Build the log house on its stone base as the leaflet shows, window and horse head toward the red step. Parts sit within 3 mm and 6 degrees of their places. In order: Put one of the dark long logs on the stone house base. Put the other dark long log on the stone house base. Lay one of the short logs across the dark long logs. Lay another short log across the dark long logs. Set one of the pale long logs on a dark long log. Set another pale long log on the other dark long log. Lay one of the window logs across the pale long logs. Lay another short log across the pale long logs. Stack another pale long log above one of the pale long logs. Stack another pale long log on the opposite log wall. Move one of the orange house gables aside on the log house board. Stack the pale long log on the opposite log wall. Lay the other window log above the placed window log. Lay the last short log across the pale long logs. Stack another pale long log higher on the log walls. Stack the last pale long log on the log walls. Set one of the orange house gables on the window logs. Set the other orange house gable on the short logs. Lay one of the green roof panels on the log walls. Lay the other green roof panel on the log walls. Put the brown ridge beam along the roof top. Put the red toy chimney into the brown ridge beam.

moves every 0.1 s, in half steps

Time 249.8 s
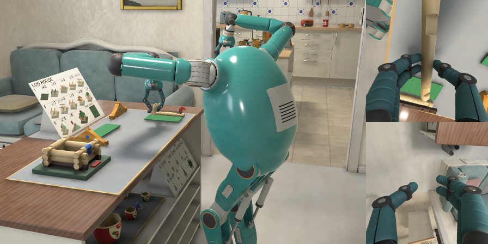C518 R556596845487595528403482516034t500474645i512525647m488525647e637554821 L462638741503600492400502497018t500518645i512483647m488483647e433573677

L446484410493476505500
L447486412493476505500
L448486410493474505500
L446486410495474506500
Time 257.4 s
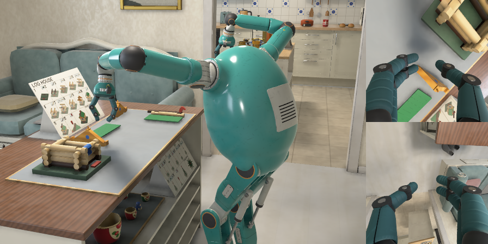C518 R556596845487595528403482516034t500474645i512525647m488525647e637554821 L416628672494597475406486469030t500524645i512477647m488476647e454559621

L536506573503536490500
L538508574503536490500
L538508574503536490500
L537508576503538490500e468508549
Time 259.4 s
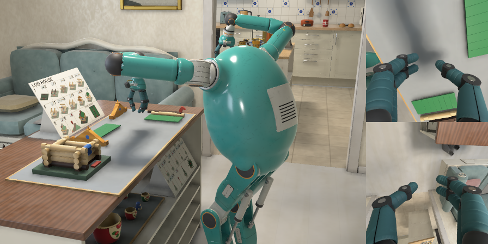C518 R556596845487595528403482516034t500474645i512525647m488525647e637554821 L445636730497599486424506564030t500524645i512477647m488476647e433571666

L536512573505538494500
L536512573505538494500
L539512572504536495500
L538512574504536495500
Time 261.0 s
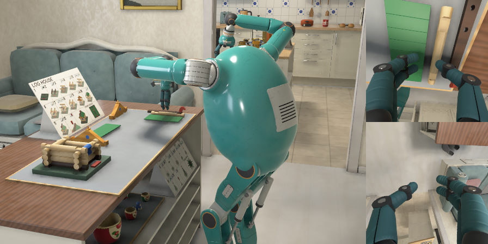C518 R556596845487595528403482516034t500474645i512525647m488525647e637554821 L476650793500600499523501597031t500524645i512477647m488476647e451585724

L512516526503514499500
L506510514
hold
hold
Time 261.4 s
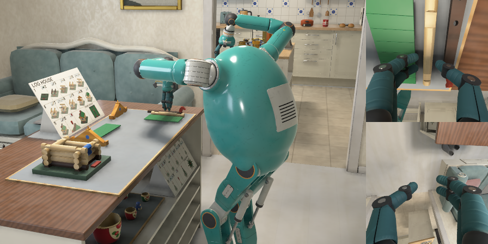C518 R556596845487595528403482516034t500474645i512525647m488525647e637554821 L478652797500600500529500596031t500524645i512477647m488476647e453587727

hold
L494514504501500503500t500499500i500501500m500501500
L489526508t500495499i500504499m500504499
L490526506t500499500i500501500m500501500
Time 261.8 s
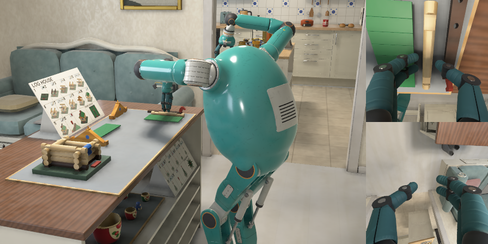C518 R556596845487595528403482516034t500474645i512525647m488525647e637554821 L477655798499600500529500596029t500523645i512478647m488477647e454588727

L496520503t500495499i500504499m500504499
L500512500t500499500i500501500m500501500
Lt500496499i500504499m500504499
Lt500502501i500499501m500500501
hold
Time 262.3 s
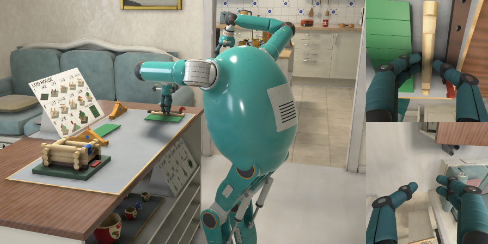C518 R556596845487595528403482516034t500474645i512525647m488525647e637554821 L476657798499600500529500596022t500520645i512480646m488480646e454589727

Li500498501
L499506502m500499500
L501510503
L502512501
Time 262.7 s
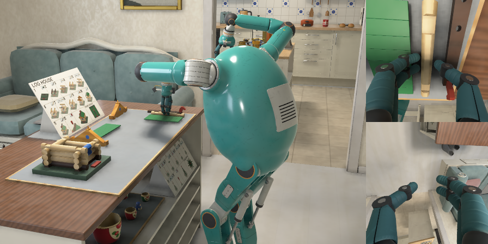C518 R556596845487595528403482516034t500474645i512525647m488525647e637554821 L476659798499600500529500596025t500522645i512479647m488479647e455590727

L500512500
L498510499
L500508500
hold
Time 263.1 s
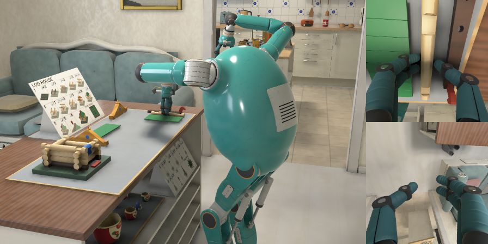C518 R556596845487595528403482516034t500474645i512525647m488525647e637554821 L476661798499600500529500596025t500522645i512479647m488479647e455591728

hold
hold
L500502500t500495500i500506500m500505500
hold
Lt500495500m500505500
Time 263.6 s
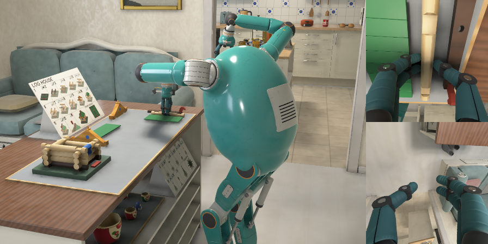C518 R556596845487595528403482516034t500474645i512525647m488525647e637554821 L476661798499600500529500596019t500519646i512482647m488482647e455591728

Lt500499500i500502500m500501500
Lt500495498i500504498m500503499
Lt500491497i500507497m500506498
L500498500t500488495i500510496m500509496
L498480499t500489496i500509497m500508497
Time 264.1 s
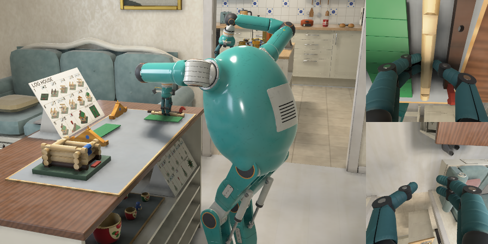C518 R556596845487595528403482516034t500474645i512525647m488525647e637554821 L476661798499600500529500596017t500518645i512483647m488483646e455591728

L496460494t500489496i500510497m500509497
L486452473
L474452448
L462456426
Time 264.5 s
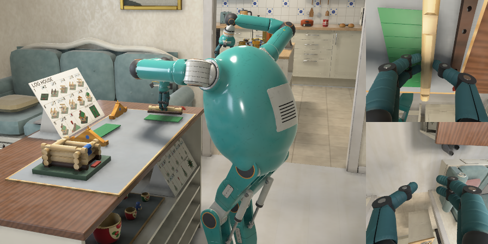C518 R556596845487595528403482516034t500474645i512525647m488525647e637554821 L472650790499600501529500596017t500518645i512484647m488483646e449586722

L455462414
L452470410
L452474410
L453478409
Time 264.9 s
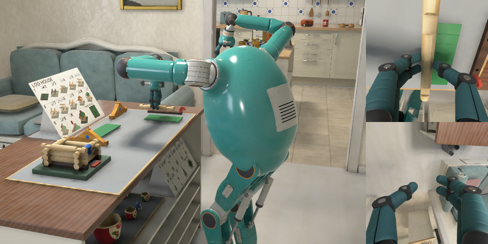C518 R556596845487595528403482516034t500474645i512525647m488525647e637554821 L462644771499600501529499596017t500518645i512484647m488483646e438581703

L451480408
L452480406e475474399
L453480409
L451482408
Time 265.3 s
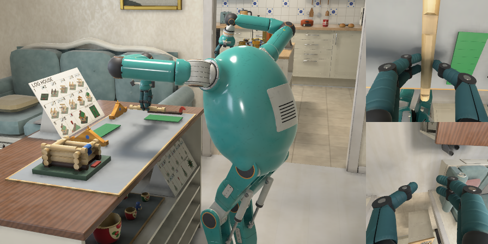C518 R556596845487595528403482516034t500474645i512525647m488525647e637554821 L452639750499600501529500596017t500518645i512484647m488483646e433577681

L451484408
L449484407
L452486406
L452486406
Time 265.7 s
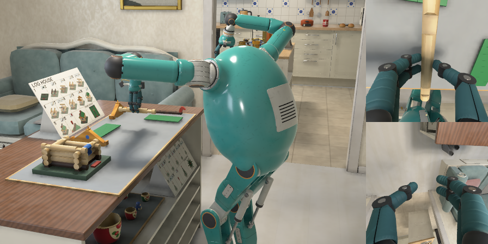C518 R556596845487595528403482516034t500474645i512525647m488525647e637554821 L442636730499600501529500596017t500518645i512484647m488483646e434572658

L451486408
L451486408
L451488408
L451488408
